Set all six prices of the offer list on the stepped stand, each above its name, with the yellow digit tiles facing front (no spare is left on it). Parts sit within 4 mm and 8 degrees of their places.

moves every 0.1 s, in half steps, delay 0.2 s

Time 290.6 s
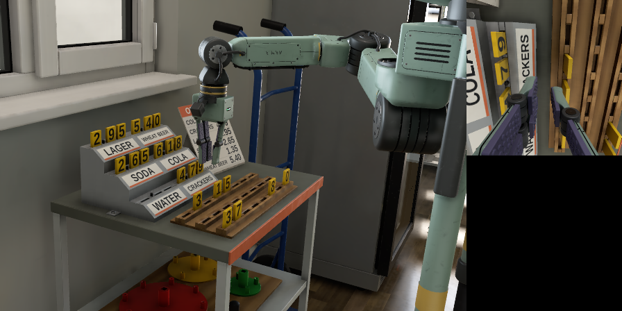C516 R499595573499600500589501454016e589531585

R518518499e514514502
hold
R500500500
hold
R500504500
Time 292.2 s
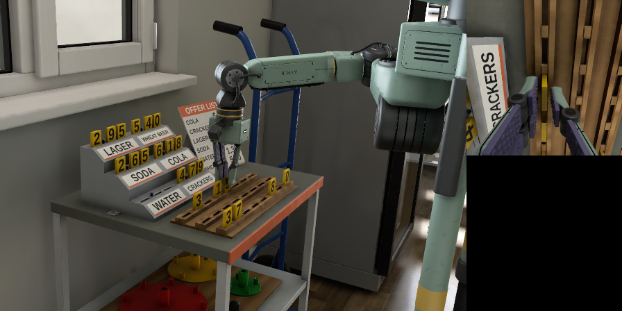C516 R505607573500600500589500454006e594537586

hold
hold
R500496500
R500482500
R500462500
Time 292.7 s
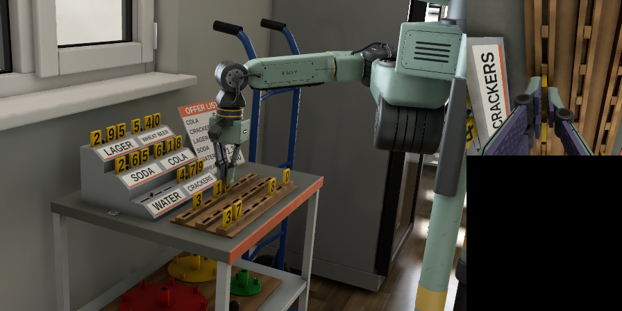C516 R505607573500600500589500454005e594537586

R500432500
R496408498
R482400493
R462412485
R435446476
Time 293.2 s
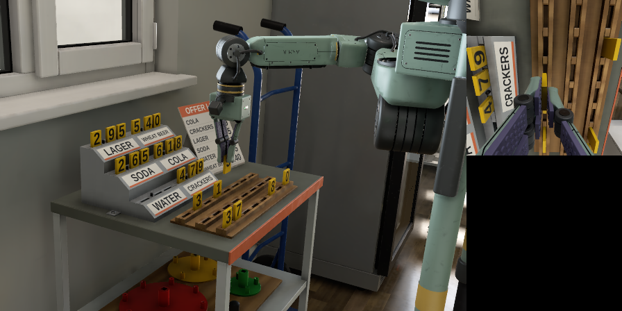C516 R503587572500600500589500454005e593527584

R415482469
R409518465
R409542465
R419560469
R429566472
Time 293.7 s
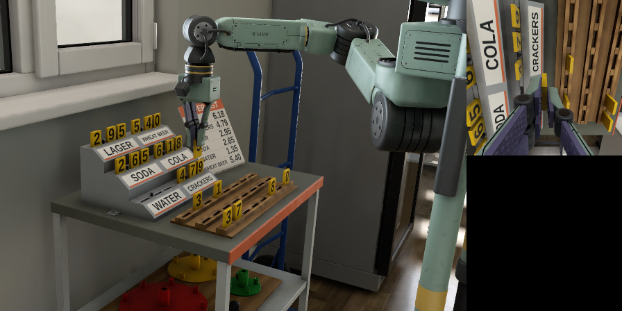C516 R482585564501600500589499454005e570525582

R451556482
R472544489
R490524496
R498508498
hold
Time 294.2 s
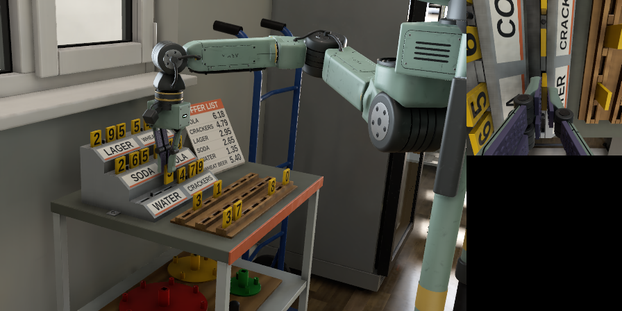C516 R470597559500600500589500454005e558532581

hold
R500512502
R498522500
R498526500
R500524500500500500510
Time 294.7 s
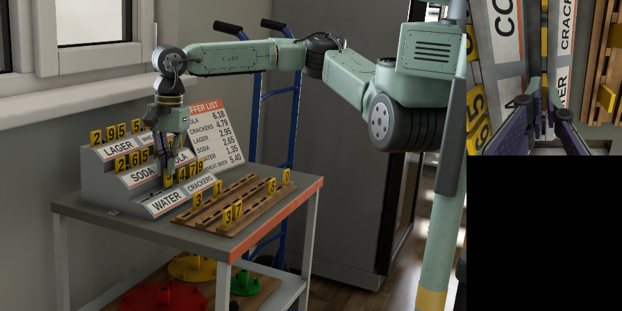C516 R470600559500600500589500454005e558533581

R500514500
hold
R500500500
R500498500
R500484500
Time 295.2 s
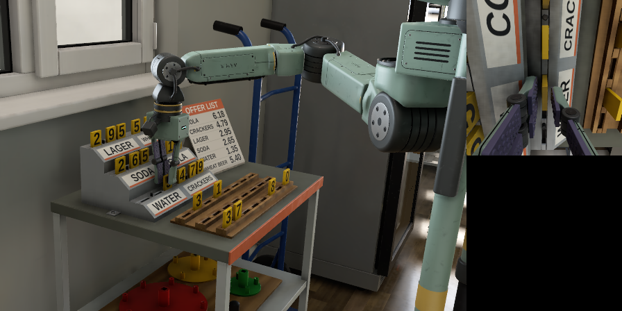C516 R470603559500600500589500454016e557535582

R502468500
R508458494
R516456485
R537470465
R558490446
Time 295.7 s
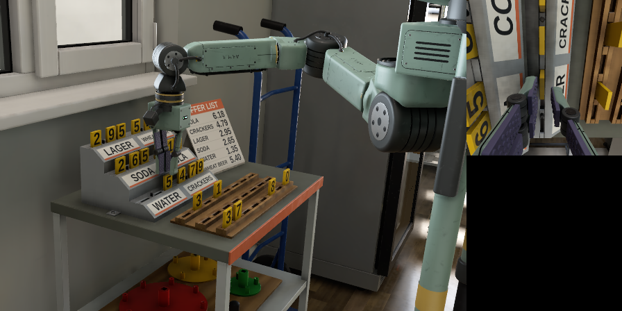C516 R472595558500600500589500454016e559530581

R568510438
R568522438
R549528454
R525526477
R512518490
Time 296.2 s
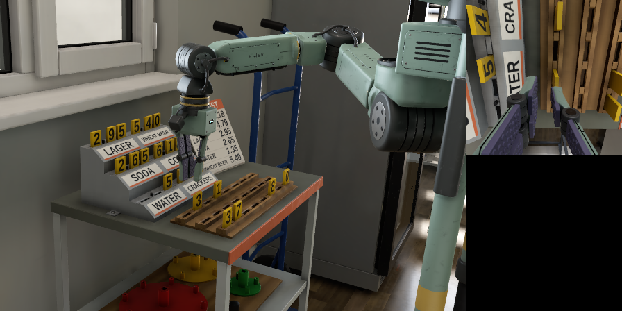C516 R488597544500600501589501454016e569528583

hold
hold
hold
R500520500
R500538500
R500538500
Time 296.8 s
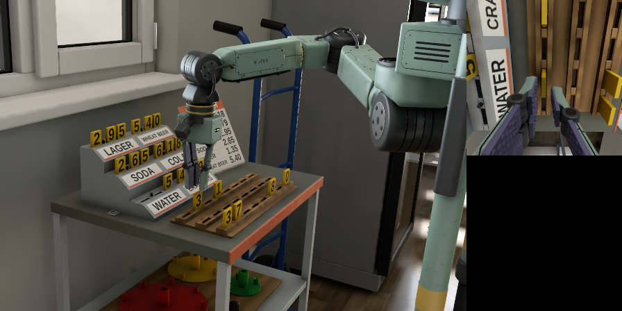C516 R489600542500600500589500454016e569530583

R500528498
hold
R500504500
hold
R500500502500500500484
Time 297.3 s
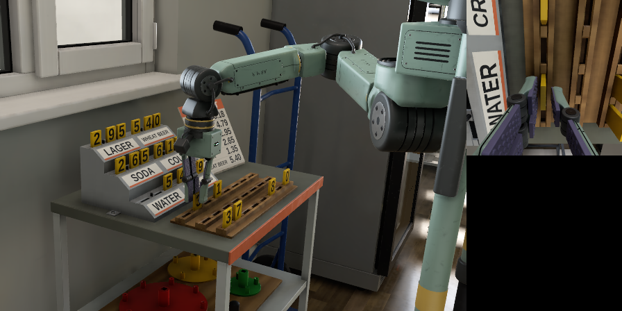C516 R489607542500600500589500454016e568533584

hold
hold
hold
hold
hold
hold
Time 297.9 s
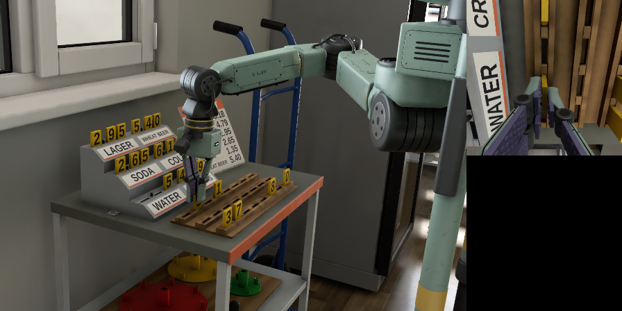C516 R489607542500600500589500454006e568533584

hold
R500492500
R500476500
R496456500
R488438502
